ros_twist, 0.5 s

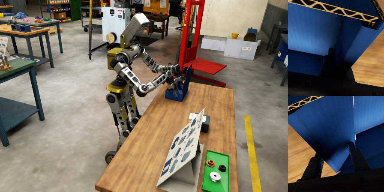R 512 5 60, 51 13 -85, 8 98 20, 47. L 525 219 29, 44 -2 -90, 5 100 0, 9. Base. Camera 766 -1634 887, -29 84 -47, 94 34 4

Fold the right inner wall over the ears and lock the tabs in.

right_twist: {linear: {x: 0.007, y: -0.006, z: -0.017}, angular: {x: -0.24, y: 0.02, z: 0.05}}
right_gripper: {position: 0.027}
left_twist: {linear: {x: 0.000, y: 0.000, z: 0.000}, angular: {x: 0.00, y: 0.00, z: 0.00}}
left_gripper: {position: 0.000}
cmd_vel: {linear: {x: 0.000, y: 0.000}, angular: {z: 0.000}}
